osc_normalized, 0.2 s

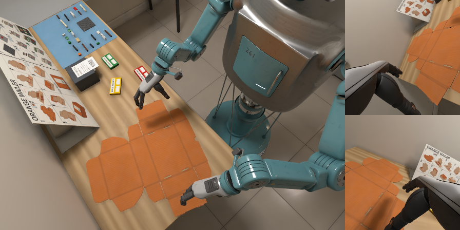R 489 -195 126, 7 24 -97, 94 -34 -2, 96, tips 15 -12 123, 21 106 124, 4 106 125. L 590 201 147, 18 13 -98, -85 53 -8, 96, tips 15 12 123, 21 -106 124, 4 -106 125. Base. Camera 678 225 892, -24 -38 -89, -77 63 -6

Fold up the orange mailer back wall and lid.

[0.109, -0.002, -0.009, 0.087, -0.019, -0.116, -1.00, 0.000, 0.000, 0.000, 0.000, 0.000, 0.000, 0.000, 0.000, 0.000, 0.168, -0.022, -0.022, 0.065, -0.053, -0.200, -1.00, 0.000, 0.000, 0.000, 0.000, 0.000, 0.000, 0.000, 0.000, 0.000, 0.000, 0.000, 0.000]
